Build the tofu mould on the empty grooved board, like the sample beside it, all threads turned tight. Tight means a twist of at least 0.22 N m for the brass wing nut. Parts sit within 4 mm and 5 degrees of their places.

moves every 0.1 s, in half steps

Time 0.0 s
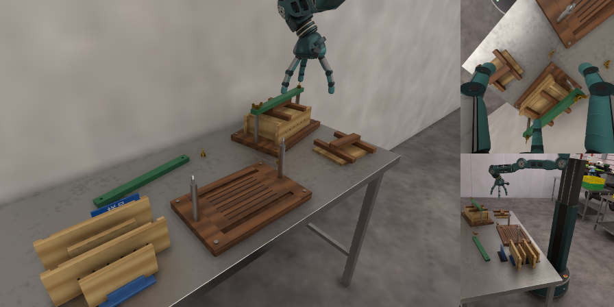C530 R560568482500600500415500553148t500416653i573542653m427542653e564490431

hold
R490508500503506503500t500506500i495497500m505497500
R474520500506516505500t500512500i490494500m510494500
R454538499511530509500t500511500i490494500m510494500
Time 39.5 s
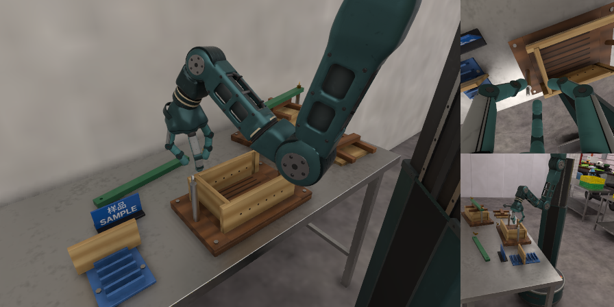C530 R475588401512599503598488484041t500471652i525515653m475514652e532563365

R387504439491470504500
R389532432492478506500
R393548432492482508500
R398556433495486509500
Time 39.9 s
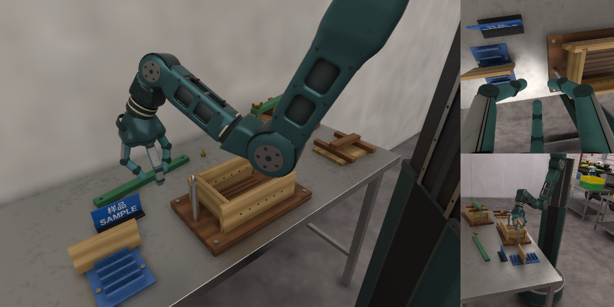C530 R452592388510600499599490503041t500471652i525515653m475514652e520560365

R399564432498488510500
R406564436499490509500
R414558441500492511500
R430546452501494513500
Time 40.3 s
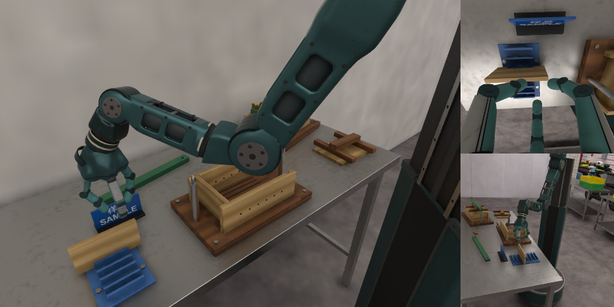C530 R433604375505600499599495511041t500471652i525515653m475514652e511556362

R450536465502496510500
R472522479503498507500
R488510492
R497504499499500503500
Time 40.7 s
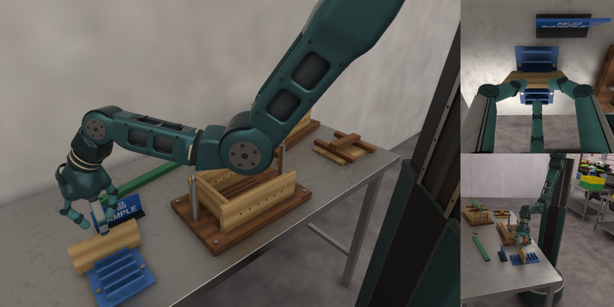C530 R426609370501600501599499513041t500471652i525515653m475514652e508555360

hold
hold
R501514502
R499528503
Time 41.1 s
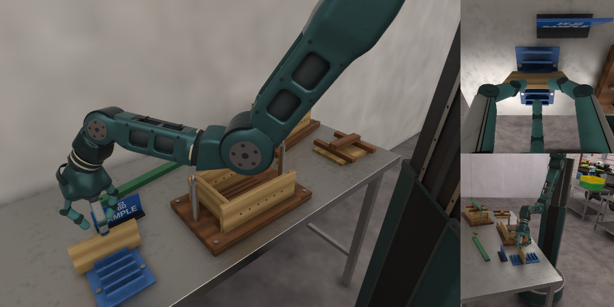C530 R426609370500600500599500513041t500471652i525515653m475514652e508555360

R501540502
R498542501
R500538500
R500530500
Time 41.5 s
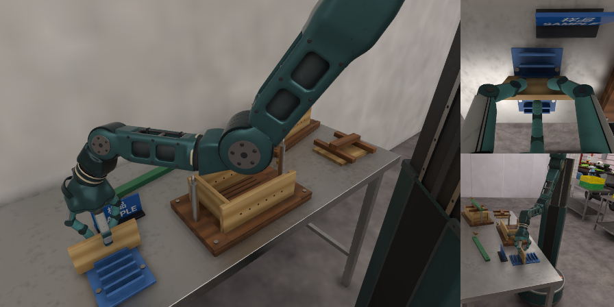C530 R425618370500600500599500513041t500471652i525515653m475514652e507555360

R500518500
hold
hold
hold
Rt500505500i495497500m504497500
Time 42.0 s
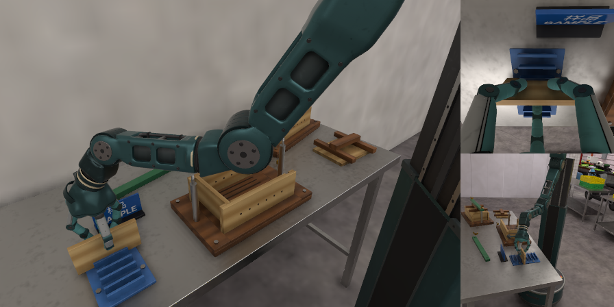C530 R425621371500600500599500513041t500471652i525515653m475514652e507554360

hold
Rt500505500i495497500m504497500
Rt500505500i495497500m505497500
Rt500505500i495497500
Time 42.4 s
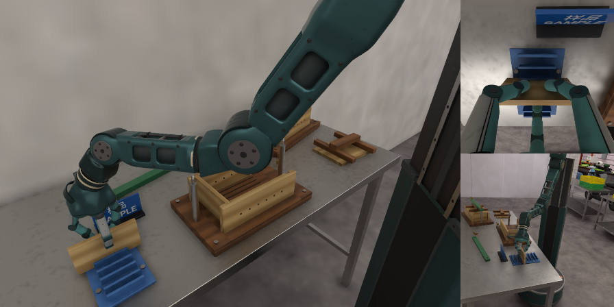C530 R425621371500600500599500513030t500477652i520511653m480512653e507555360

Rt500505500i495497500m505497500
Rt500505500i495497499m505497500
Rt500505500i495497500m505497500
Rt500505500i495497500m502499500
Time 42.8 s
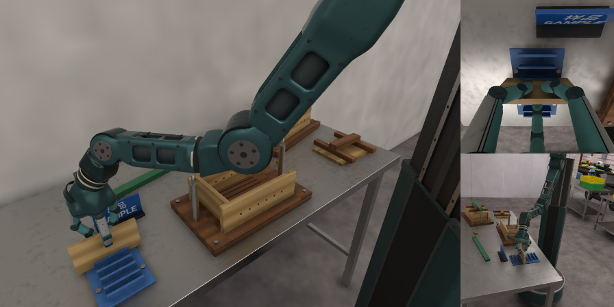C530 R425621370500600500599500513019t500482652i515509653m484509653e507555360

Rt500505500i500500499m500500499
Rt500506500i501500499
Rt500506500
Rt500505497i492495497m510495496
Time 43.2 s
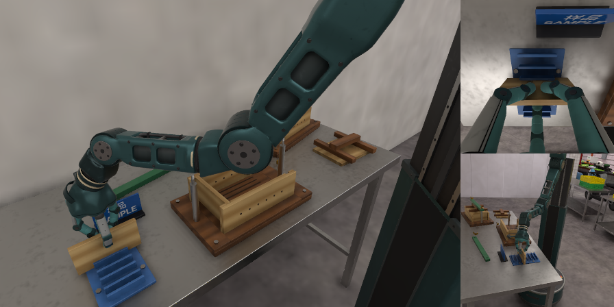C530 R425621370500600500599500513016t500488653i514508652m483510653e507555360

Rt500515491i478487487m524486486
Rt500524482i467481474m535480473
Rt500526481i469482472m537479469
R500496500t500523483i472484474
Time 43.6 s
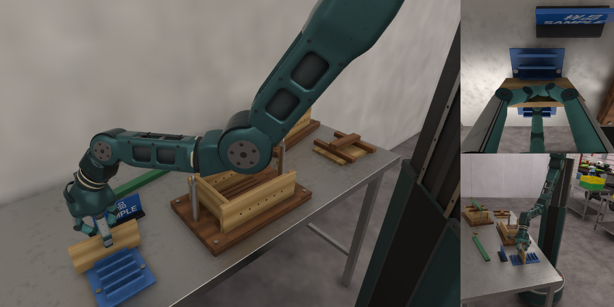C530 R425621370500600500599500513005t500494649i506504649m484510653e507555360

R500490500m537478470
R500478500t500521485
R500462500
R505448513498494496500
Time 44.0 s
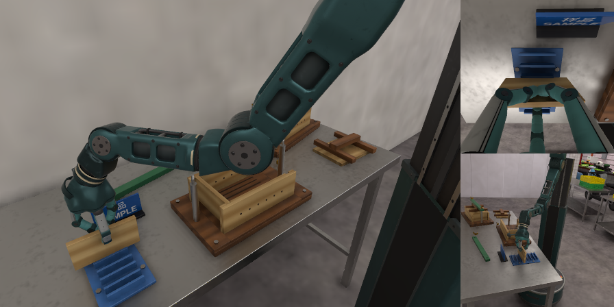C530 R426616370500600500599500513005t500494649i506504649m484510653e508555360

R517442536493484488500
R531448563490468481500
R544464583488450477500
R549478590489438479500
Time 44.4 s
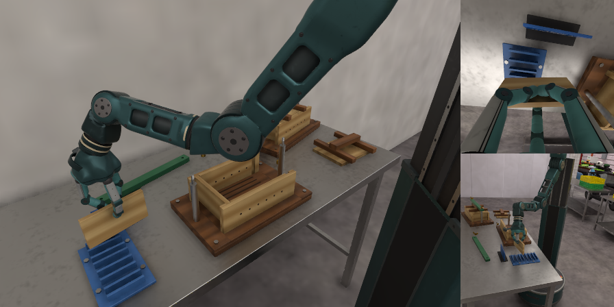C530 R432607381512599496594490534005t500494649i506504649m484510653e504551368

R546484589491434484500
R541488581493432490500
R533492573496430495500
R524494568498432501500
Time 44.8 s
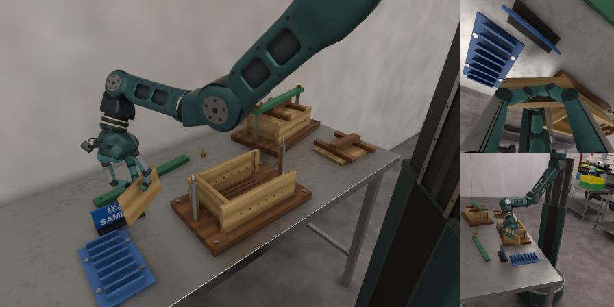C530 R441604398521598499566486574005t500494649i506504649m484510653e498543381

R519496566500432506500
R516500563502432510500
R512502560505432511500
R509500557505432513500
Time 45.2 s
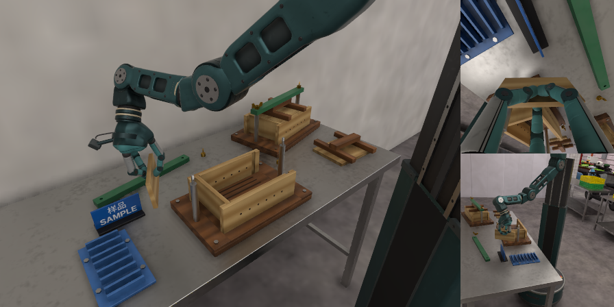C530 R444604412513599509525488596005t500494649i506504649m484510653e495536388

R507500553507432512500
R507502552508432509500
R506504550508432509500
R507502547508432508500
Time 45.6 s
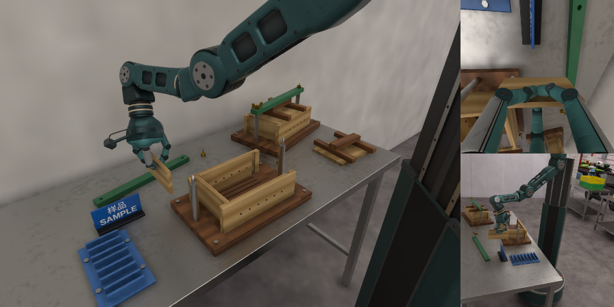C530 R445605423499599517479483596005t500494649i506504649m484510653e494532392

R508502544509434505500
R509502542509432505500
R512502538508432503500
R515500535507432501500
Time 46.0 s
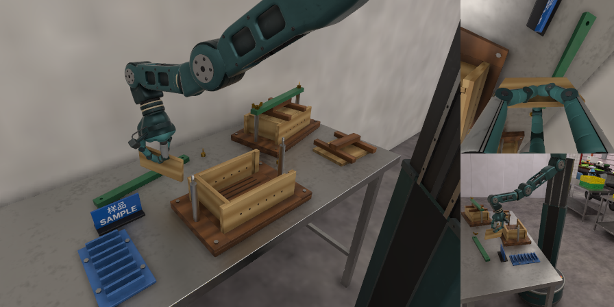C530 R447605432487597519437477575005t500494649i506504649m484510653e494530395

R518498532506432500500
R521496530505430496500
R524492527502430495500
R526488526501432493500
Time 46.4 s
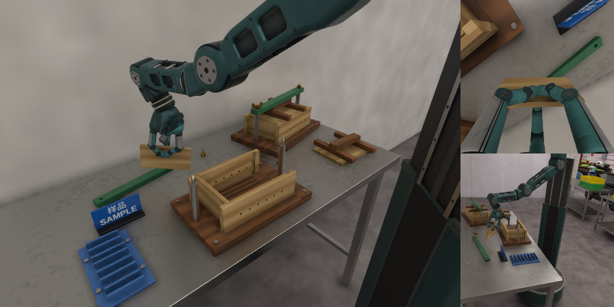C530 R451604438480597513409477535005t500494649i506504649m484510653e496531396

R529488522499432492500
R533484521499432492500
R536480519497432493500
R538478519497432493500
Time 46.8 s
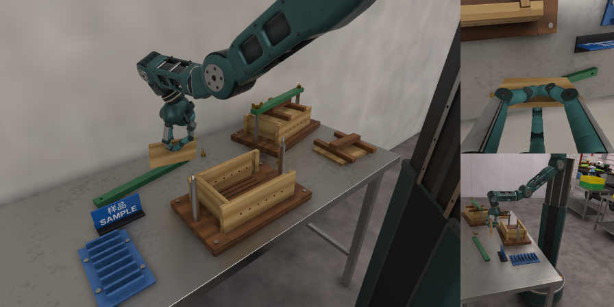C530 R458601443481598502402482489005t500494649i506504649m484510653e500535396

R540476518498430494500
R543476514498430496500
R545476514497430497500
R545476514498432496500
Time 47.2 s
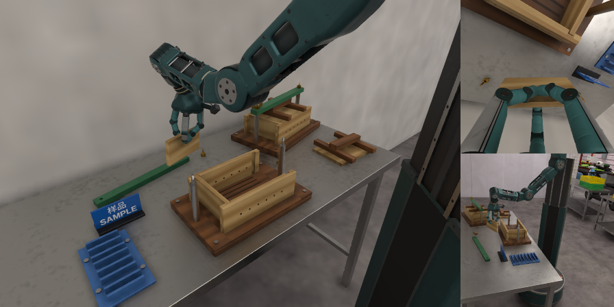C530 R466596446486599492418484445005t500494649i506504649m484510653e507541395

R544476512501430497500
R543478510504430498500
R543480508506430500500
R542482506512432497500
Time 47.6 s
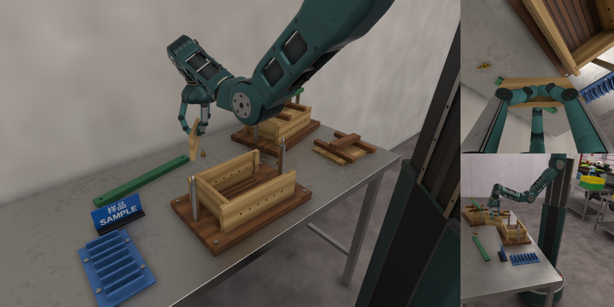C530 R475592448492599489454486412005t500494649i506504649m484510653e515548392

R541484504516432496500
R536486504517440493500
R529490503515452494500
R518494501511468495500
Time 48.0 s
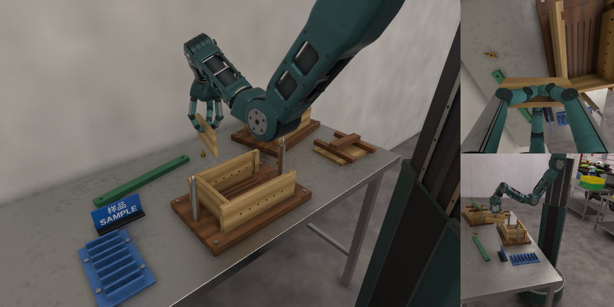C530 R483589450499600498494498400005t500494649i506504649m484510653e522554386

R509498501
hold
hold
hold
